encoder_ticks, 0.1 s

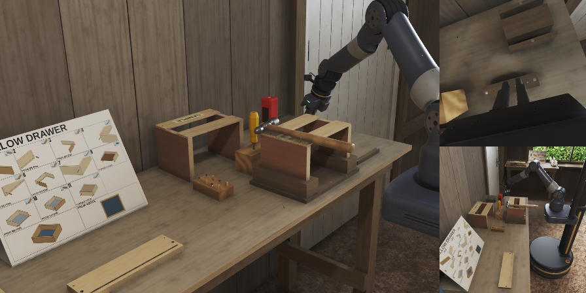R joints 23 56 67 17 35 -35, 658 -220 83, 42 0 -91, 0 -100 0, 16. Torso joints 512. Base. Camera -401 1343 714, 65 -67 -36, -73 -68 -3
2315,2685,2815,2240,2441,1646,16,512,0,0,2048

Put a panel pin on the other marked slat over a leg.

2316,2693,2813,2243,2436,1641,16,512,0,0,2048
